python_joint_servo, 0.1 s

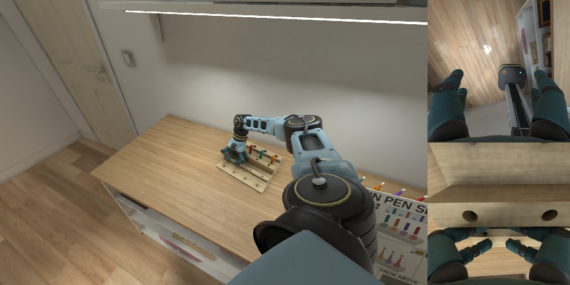R joints 60 69 -85 55 -70 71 -28, 431 -527 11, -3 26 -96, -99 -11 0, 19, tips 19 -18 109, 19 17 109, -19 18 109, -19 -18 109. L joints 117 42 -101 86 -71 98 -47, 509 213 341, 0 0 -100, 0 -100 0, 112, tips 19 66 131, 19 -66 131, -19 -66 131, -19 66 131. Torso joints 726. Base. Head -46 41. Camera 113 -62 634, 52 -54 -66, -72 -70 0
right.servo_j([1.043, 1.205, -1.490, 0.956, -1.220, 1.240, -0.488])
right.gripper.move(0.019)
right.move_thumb(0.019, -0.018, 0.109)
right.move_index(0.019, 0.017, 0.109)
right.move_middle(-0.019, 0.018, 0.109)
right.move_ring(-0.019, -0.018, 0.109)
left.servo_j([2.034, 0.741, -1.761, 1.508, -1.241, 1.718, -0.812])
left.gripper.move(0.112)
left.move_thumb(0.019, 0.066, 0.131)
left.move_index(0.019, -0.066, 0.131)
left.move_middle(-0.019, -0.066, 0.131)
left.move_ring(-0.019, 0.066, 0.131)
torso.move(0.726)
base.move(0.000, 0.000, 0.000)
head.move(-0.799, 0.721)

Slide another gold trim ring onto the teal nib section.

right.servo_j([1.038, 1.205, -1.491, 0.959, -1.220, 1.231, -0.486])
right.move_index(0.019, 0.018, 0.109)
right.move_middle(-0.019, 0.017, 0.109)
head.move(-0.797, 0.721)
